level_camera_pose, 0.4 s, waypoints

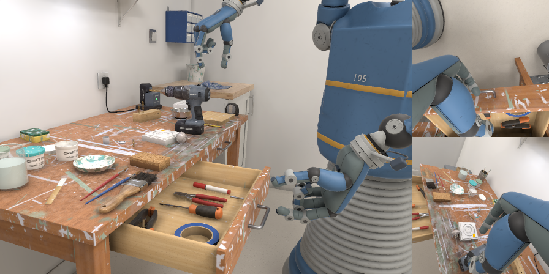R 25 61 1313, 0 100 0, -91 0 -41, 46, tips 26 22 198, 27 119 200, 10 70 120, -18 65 107. L 208 370 765, -98 19 7, -20 -94 -27, 49, tips 27 -20 198, 27 -119 193, 11 -70 120, -18 -64 107. Camera 480, 1 27 96, 100 -3 0
R506515578500600500409500459046t500500500i500500500m500500500r500500500 L552593441402519507480406473049t500500500i500500500m500500500r500500500

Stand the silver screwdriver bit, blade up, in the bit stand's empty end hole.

R506515578500600500409500459021t500518500i501483500 L548579446415552490460425448026t502484481i504516485r500500501
